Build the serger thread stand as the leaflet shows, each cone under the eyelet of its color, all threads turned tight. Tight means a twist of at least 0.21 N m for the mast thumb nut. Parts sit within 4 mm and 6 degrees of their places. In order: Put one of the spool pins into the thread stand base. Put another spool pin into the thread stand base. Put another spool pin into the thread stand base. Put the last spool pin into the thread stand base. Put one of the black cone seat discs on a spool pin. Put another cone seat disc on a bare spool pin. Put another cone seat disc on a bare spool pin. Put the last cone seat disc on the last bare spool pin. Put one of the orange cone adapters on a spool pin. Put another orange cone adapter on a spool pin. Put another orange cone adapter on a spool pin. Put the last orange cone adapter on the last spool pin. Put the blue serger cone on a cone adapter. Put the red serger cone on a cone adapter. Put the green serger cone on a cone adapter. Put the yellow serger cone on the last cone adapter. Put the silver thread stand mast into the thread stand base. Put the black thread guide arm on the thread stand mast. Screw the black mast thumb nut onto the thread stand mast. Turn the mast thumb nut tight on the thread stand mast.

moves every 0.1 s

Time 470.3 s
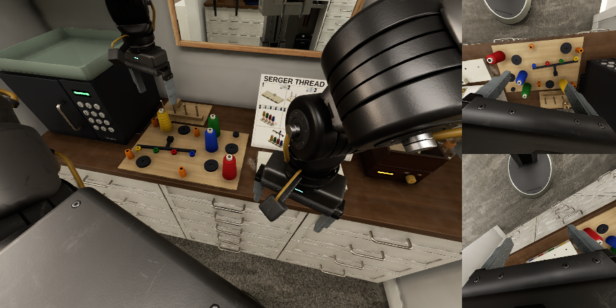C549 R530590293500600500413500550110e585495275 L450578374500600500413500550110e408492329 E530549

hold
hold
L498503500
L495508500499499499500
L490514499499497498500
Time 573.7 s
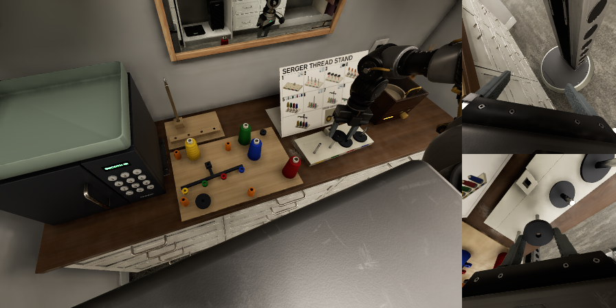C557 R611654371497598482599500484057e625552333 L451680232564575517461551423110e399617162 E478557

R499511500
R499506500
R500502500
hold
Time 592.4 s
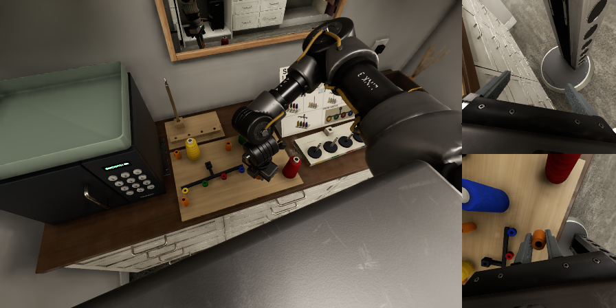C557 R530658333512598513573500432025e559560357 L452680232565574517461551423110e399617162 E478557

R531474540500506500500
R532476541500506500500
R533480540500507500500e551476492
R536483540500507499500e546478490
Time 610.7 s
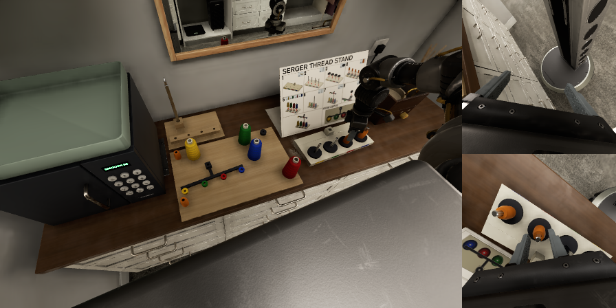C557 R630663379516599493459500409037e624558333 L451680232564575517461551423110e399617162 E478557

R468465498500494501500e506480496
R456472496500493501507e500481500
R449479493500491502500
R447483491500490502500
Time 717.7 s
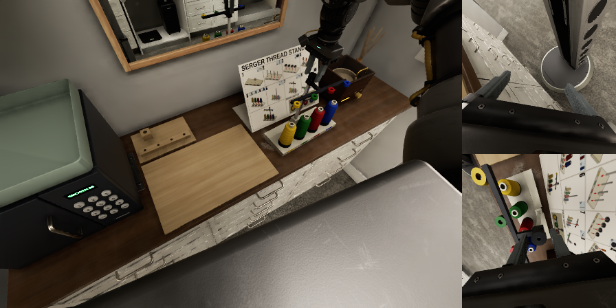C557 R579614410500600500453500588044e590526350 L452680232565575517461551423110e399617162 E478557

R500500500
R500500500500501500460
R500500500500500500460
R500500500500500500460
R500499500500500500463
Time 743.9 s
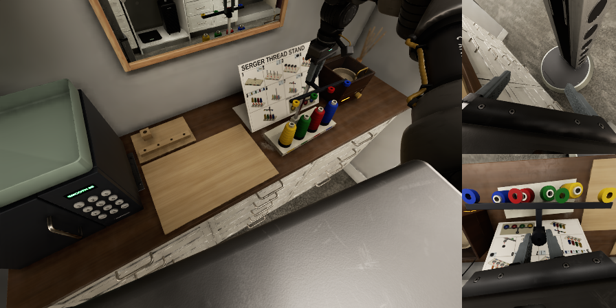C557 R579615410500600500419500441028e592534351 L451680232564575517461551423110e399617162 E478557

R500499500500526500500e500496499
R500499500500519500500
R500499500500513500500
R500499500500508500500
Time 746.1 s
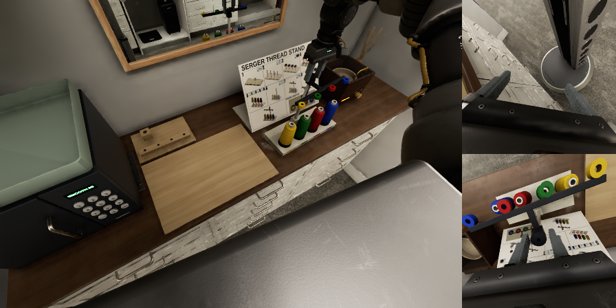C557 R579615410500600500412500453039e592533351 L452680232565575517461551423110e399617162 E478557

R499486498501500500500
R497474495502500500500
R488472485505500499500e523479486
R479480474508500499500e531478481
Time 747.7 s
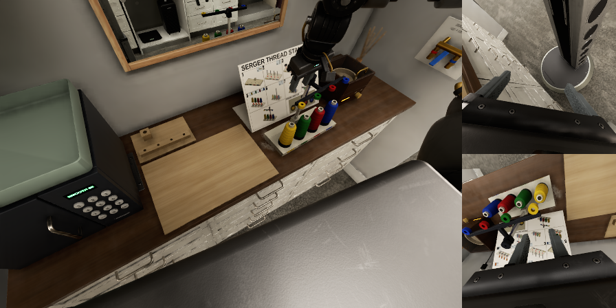C557 R558604383503597526412515455039e609523340 L451680232564575517461551423110e399617162 E478557

hold
R499499500
hold
hold
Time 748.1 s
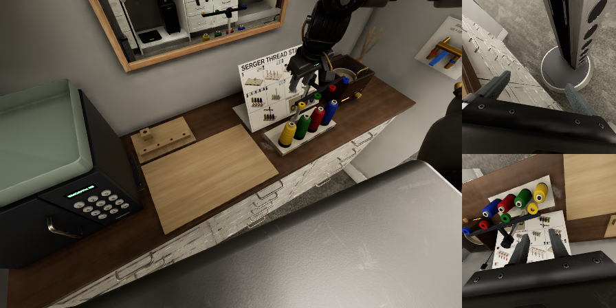C557 R558603384503597526412515455039e608523341 L451680232564575517461551423110e399617162 E478557

hold
hold
hold
hold
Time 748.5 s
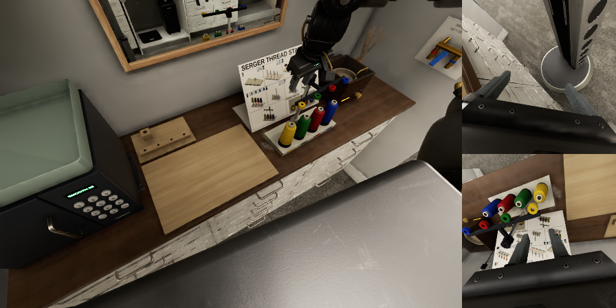C557 R558603384503597526412515455039e608523341 L451680232565575517461551423110e399617162 E478557

hold
hold
hold
hold
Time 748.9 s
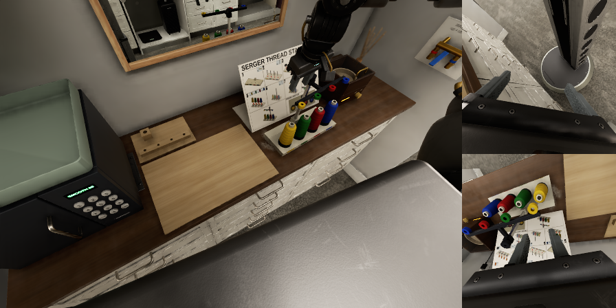C557 R558603384503597526412515455039e608523341 L452680232565575517461551423110e399617162 E478557

done
